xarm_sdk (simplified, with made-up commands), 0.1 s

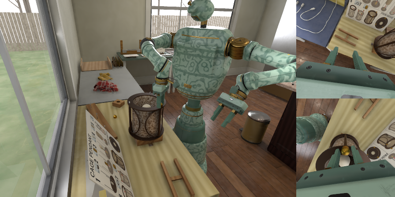R 512 38 270, 0 0 -100, 96 27 0, 35. L 484 337 283, 59 -22 -78, -35 -94 0, 47. Base. Camera 1152 499 698, -68 -58 -45, -66 75 2
right.set_servo_cartesian([512.2, 38.3, 269.6, 179.7, 0.0, 105.6])
right.set_gripper_position(273)
left.set_servo_cartesian([484.2, 336.8, 283.4, -179.9, -38.7, -20.4])
left.set_gripper_position(360)
base.move(0.0, 0.0, 0.0)

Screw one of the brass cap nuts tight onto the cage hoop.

right.set_servo_cartesian([511.8, 39.0, 270.1, 179.7, 0.0, 133.1])
left.set_servo_cartesian([484.2, 336.9, 283.4, -179.8, -38.7, -20.4])
base.move(0.1, 0.0, 0.0)
